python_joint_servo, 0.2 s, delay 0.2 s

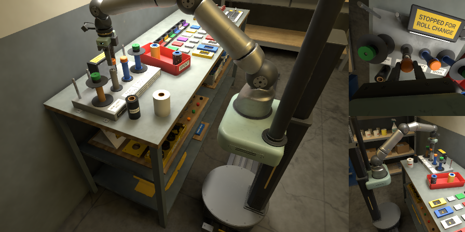R joints -5 44 7 61 -5 76 -7, 680 97 1059, 0 0 -100, 31 -95 0, 34. Torso joints 535. Base. Camera 24 815 1546, 32 -67 -67, -91 -42 -1
arm.servo_j([-0.089, 0.765, 0.124, 1.058, -0.093, 1.326, -0.114])
arm.gripper.move(0.034)
torso.move(0.535)
base.move(0.000, 0.000, 0.000)

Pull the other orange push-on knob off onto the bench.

arm.servo_j([-0.052, 0.552, 0.129, 1.416, -0.077, 1.182, -0.124])
arm.gripper.move(0.024)
